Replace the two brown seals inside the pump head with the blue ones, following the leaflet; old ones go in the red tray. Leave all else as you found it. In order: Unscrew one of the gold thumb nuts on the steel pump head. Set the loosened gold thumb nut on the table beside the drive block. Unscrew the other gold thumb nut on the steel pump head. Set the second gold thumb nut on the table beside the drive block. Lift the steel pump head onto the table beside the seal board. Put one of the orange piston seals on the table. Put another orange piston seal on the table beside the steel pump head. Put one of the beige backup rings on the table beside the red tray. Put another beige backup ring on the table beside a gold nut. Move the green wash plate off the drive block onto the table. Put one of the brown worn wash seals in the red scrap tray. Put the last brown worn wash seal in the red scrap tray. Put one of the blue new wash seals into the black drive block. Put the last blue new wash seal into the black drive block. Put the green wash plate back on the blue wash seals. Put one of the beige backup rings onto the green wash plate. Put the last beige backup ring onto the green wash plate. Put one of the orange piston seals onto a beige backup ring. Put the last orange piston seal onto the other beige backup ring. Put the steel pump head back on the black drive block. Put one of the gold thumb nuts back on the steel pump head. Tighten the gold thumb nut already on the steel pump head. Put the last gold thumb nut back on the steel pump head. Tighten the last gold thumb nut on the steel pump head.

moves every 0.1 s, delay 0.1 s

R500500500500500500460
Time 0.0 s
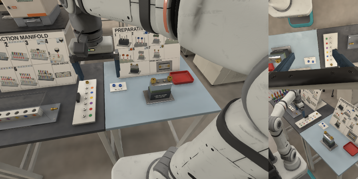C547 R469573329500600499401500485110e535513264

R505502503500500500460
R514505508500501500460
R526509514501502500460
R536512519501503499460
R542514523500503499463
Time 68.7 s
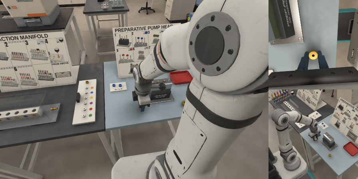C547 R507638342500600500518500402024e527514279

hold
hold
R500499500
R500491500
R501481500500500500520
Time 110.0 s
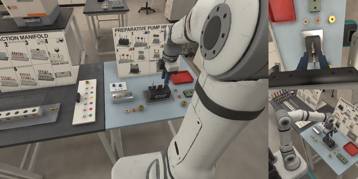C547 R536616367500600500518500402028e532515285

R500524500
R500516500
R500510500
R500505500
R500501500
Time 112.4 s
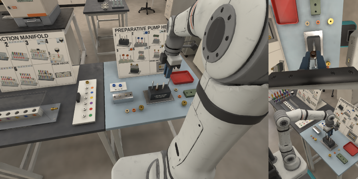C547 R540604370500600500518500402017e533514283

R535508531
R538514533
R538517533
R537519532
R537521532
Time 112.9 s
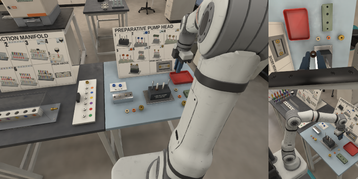C547 R558611387500600499518499402017e539520302

R536523531
R534526530
R531529527
R527532524
R518529516
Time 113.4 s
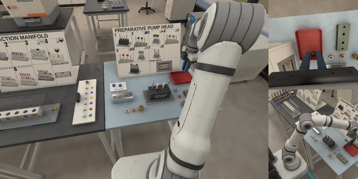C547 R575625401500600499518499402017e549530320

R510523509
R503512503
hold
hold
hold
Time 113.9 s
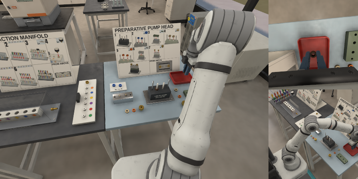C547 R578632404500600500518500402017e551533324

R506504499
R511509499
R510517499
R504521500
R500518500
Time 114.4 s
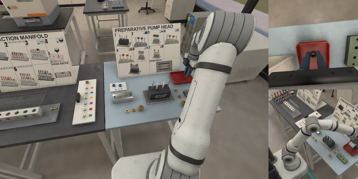C547 R581638404500600500518500402017e553535326

R500511500
R500505499
hold
hold
R500500500
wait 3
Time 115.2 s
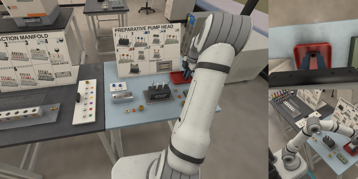C547 R581640404500600500518500402017e553536327

R500500500500500500510
hold
hold
hold
R500499500
R500491500
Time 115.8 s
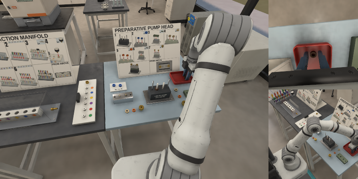C547 R581641403500600500518500402027e553536327

R500479499
R494466495
R485457489
R474456482
R467461476
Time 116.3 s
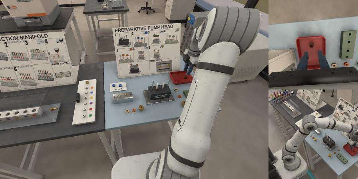C547 R575623399500600500518500402027e548528318

R462467473
R459471471
R457474470
R456477469
R456480468
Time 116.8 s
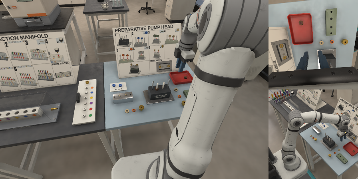C547 R554609384501600500518500402027e537518298

R455483468
R454487467
R454492468
R462502473
R472513481
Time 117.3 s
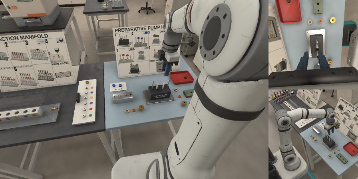C547 R532603368501600500518500402027e531514280

R484530490
R493542496
R499544499
R501538500
R500526500
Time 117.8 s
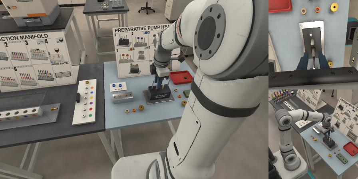C547 R528622365500600500518499402027e531515286

R500516500
R500507500
hold
hold
R500500500500500500486
hold
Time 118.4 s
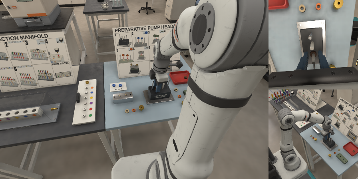C547 R528626365500600500518500402027e531515288

hold
hold
hold
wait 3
R500490500
R500478500
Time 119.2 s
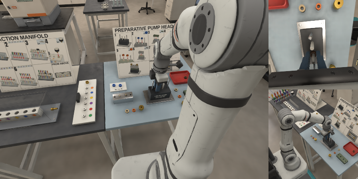C547 R528626365500600500518499402017e531515287

R500466500
R500461500
R501460500
R503464502500500500500
R512476510
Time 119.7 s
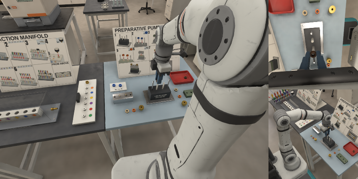C547 R528608365500600500518500402017e531514279

R522489518
R531503526
R536511530
R538517531
R538520531
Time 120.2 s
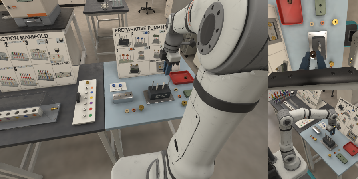C547 R542607377500600500518500402017e534516292

R537523531
R536524530
R536526529
R535527529
R533528528
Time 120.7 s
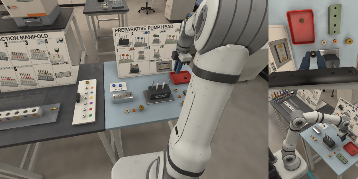C547 R561619392500600500518500402017e542524311

R530529525
R522525518
R514520511
R506511505
hold
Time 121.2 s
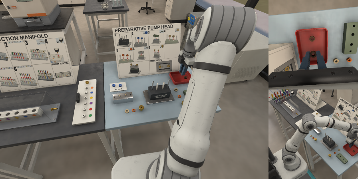C547 R572631402500600500518500402017e549531322

hold
hold
hold
R493503498
R487508497
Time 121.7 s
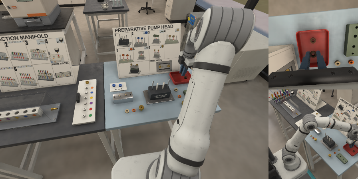C547 R572632402500600500518500402017e548531322

R489516498
R496521499
R500519500
R500512500
R500505500
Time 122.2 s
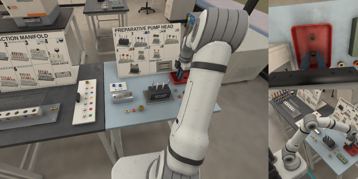C547 R569640402500600500518500402017e548533325

R500502500
hold
hold
R500500500
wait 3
R500500500500500500510
hold
hold
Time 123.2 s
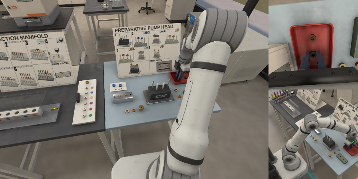C547 R569641402500600500518500402024e548533325

hold
R500496500
R500487500
R499477499
R495468498
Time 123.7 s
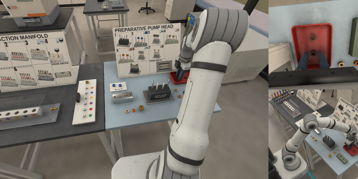C547 R569636402500600500518500402027e547532323

R487466497
R471472495
R457481493
R449489491
R447495491
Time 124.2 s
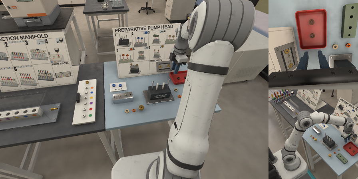C547 R552624399501600500518500402027e539526315

R447499491
R447501491
R447503490
R447504490
R447505491
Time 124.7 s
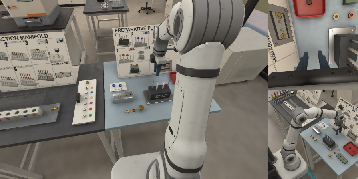C547 R525624394501600500518500402027e529523311

R447506491
R447506491
R447507491
R447507491
R448508490
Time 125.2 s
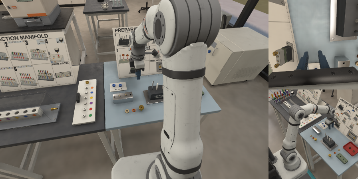C547 R497628388501600500518500402027e519524310

R449509491
R453508492
R464506494
R477504496
R489502498
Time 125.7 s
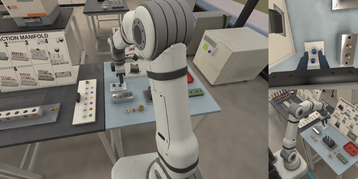C547 R476631384501600500518500402027e511526312

hold
hold
hold
hold
R502507499
R502514498
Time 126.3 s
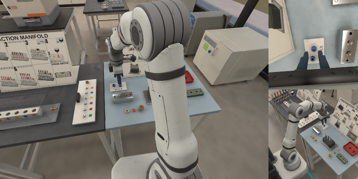C547 R475632384500600500518500402027e510526312

R502517498
R501515499
R501512500
R500508501
R500504500
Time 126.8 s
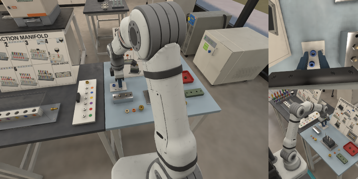C547 R476639384501600500518500402027e509528315

hold
hold
R500500500500500500486
hold
hold
hold
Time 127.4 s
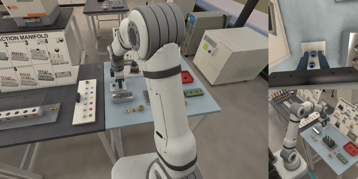C547 R476640384501600500518500402019e509528315

hold
hold
R500500500500500500495
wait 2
R501489499
R503478499
R512465496
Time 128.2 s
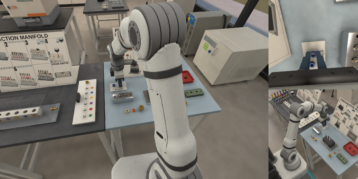C547 R477636384501600500518500402017e510527313

R522460494
R532459491
R537463488500500500500
R541468487
R543471487
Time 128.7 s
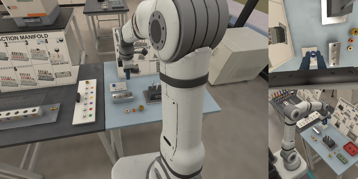C547 R493617379500600500518500402017e521519299

R545473486
R547476486
R548479485
R549482486
R550487485
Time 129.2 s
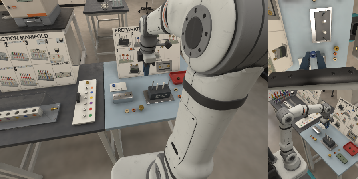C547 R517605372499600500518500402017e529515285

R550494485
R543507488
R532519491
R517524495
R506522498
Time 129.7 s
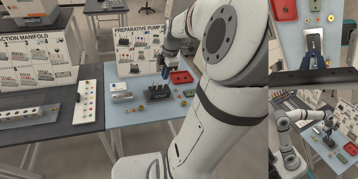C547 R536609367500600500518500402017e532514281

R500514500
hold
R500500500
hold
hold
R501504500
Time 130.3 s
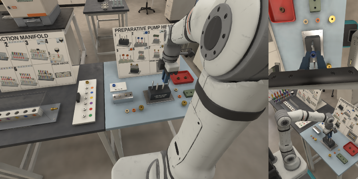C547 R536613367500600500518500402017e532514282

R501508500
R500511501
R500511501
R500514500
R501518500
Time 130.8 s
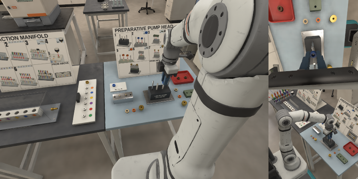C547 R536617367500600500518500402017e532515285

R500519500
R500517500
R500513500
R500509500
R500505500
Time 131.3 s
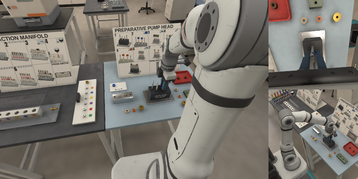C547 R536625367500600500518500402017e533516289

hold
hold
hold
R500499500500500500510
hold
hold
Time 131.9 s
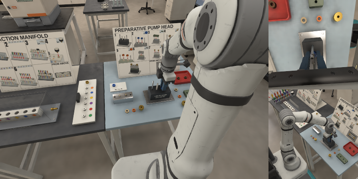C547 R536626367500600500518500402023e533516289

hold
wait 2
R500494500
R500483500
R501468500
R501454500
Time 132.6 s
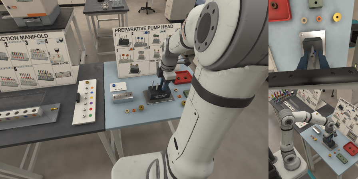C547 R536622367500600500518500402027e532515285

R497451500
R491458502
R478474506
R462490510
R451505512
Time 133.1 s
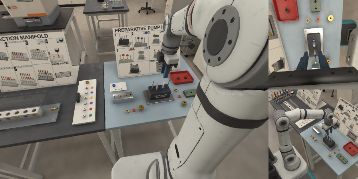C547 R530602368500600500518500402027e531514280

R447514513
R448520513
R448522513
R448524513
R449526513
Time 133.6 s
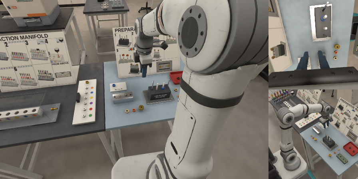C547 R503610375501600500518500402027e524517293

R449527513
R450527513
R451528512
R452528512
R458525511
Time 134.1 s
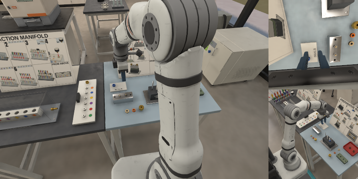C547 R477624380501600500518499402027e512524307

R467520508
R480513505
hold
hold
hold
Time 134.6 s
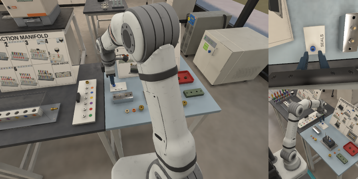C547 R465631383501600500518500402027e506528313

R500500500
R500504501
R502511501
R503516501
R502517501
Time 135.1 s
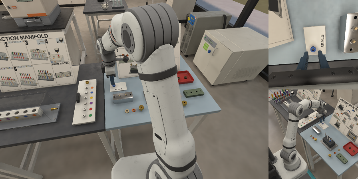C547 R466634384500600500518500402027e506529314

R501514500
R500511500
R500506500
R500503500
hold
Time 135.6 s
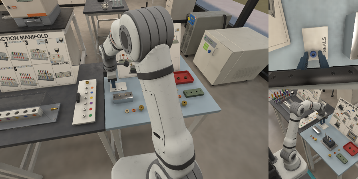C547 R466640384500600500518500402027e505530316

R500500500500500500486
hold
hold
hold
hold
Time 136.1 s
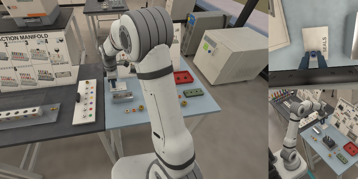C547 R466640384500600500518500402018e504530316

hold
R500499500500500500495
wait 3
R500489499
R502478499
R509465497
R519459494
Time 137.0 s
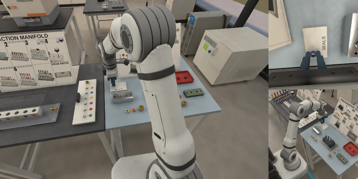C547 R467634384500600500518500402017e507527313

R530460490
R538465487
R544471486
R546474486
R548477485
